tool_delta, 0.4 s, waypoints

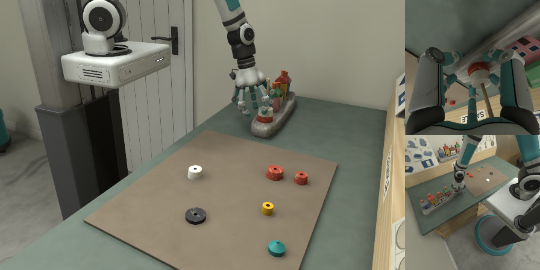R 188 396 1008, 25 96 -12, 87 -28 -40, 74, tips 0 -44 146, 42 -13 147, 27 36 147, -27 37 147, -42 -14 147. Base. Camera 1292, 0 44 90, 100 -1 0

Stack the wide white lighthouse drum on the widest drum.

R500492500500500500518t500484500i515495500m488515497r511514497l485495500 B500500500
